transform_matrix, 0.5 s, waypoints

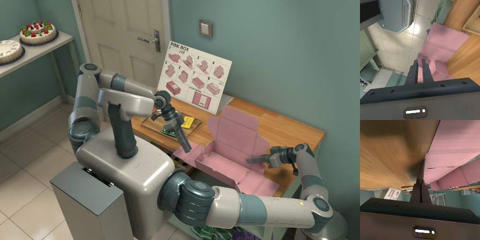R 630 -136 49, -13 84 -53, -97 0 23, 3. L 493 114 92, -3 -54 -84, 90 35 -26, 13. Base. Camera -467 -660 1301, 59 49 -64, 61 -79 -5
right matrix: -0.194 -0.973 -0.125 0.630 -0.544 0.001 0.839 -0.136 -0.817 0.231 -0.529 0.049; gripper: 0.003
left matrix: -0.439 0.898 -0.032 0.493 0.762 0.353 -0.542 0.114 -0.476 -0.262 -0.840 0.092; gripper: 0.013
base: 0.000 0.000 0.000

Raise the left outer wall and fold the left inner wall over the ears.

right matrix: -0.191 -0.974 -0.124 0.629 -0.545 0.000 0.839 -0.136 -0.816 0.228 -0.531 0.047; gripper: 0.000
left matrix: -0.778 0.627 -0.038 0.494 0.525 0.615 -0.588 0.162 -0.345 -0.477 -0.808 0.075; gripper: 0.007
